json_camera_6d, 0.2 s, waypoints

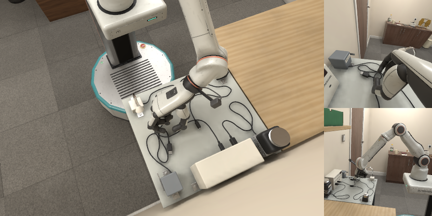R 26 86 725, 5 73 68, -99 11 -4, 8, tips 24 46 155, 25 88 156, 9 62 105, -14 57 94, -30 56 85. Base. Camera 1537, 0 -38 -92
{"arm": {"position": [0.026, 0.086, 0.725], "rotation": [0.102, 0.677, -0.729, -0.994, 0.106, -0.041], "gripper": 0.008, "thumb": [0.024, 0.046, 0.155], "index": [0.025, 0.088, 0.156], "middle": [0.009, 0.062, 0.105], "ring": [-0.014, 0.057, 0.094], "little": [-0.030, 0.056, 0.085]}, "base": [0.000, 0.000, 0.000]}

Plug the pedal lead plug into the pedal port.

{"arm": {"position": [0.026, 0.115, 0.720], "rotation": [0.102, 0.677, -0.729, -0.994, 0.106, -0.041], "gripper": 0.010, "thumb": [0.024, 0.044, 0.155], "index": [0.024, 0.090, 0.156], "middle": [0.009, 0.062, 0.105], "ring": [-0.014, 0.057, 0.094], "little": [-0.030, 0.056, 0.084]}, "base": [0.000, 0.000, 0.000]}
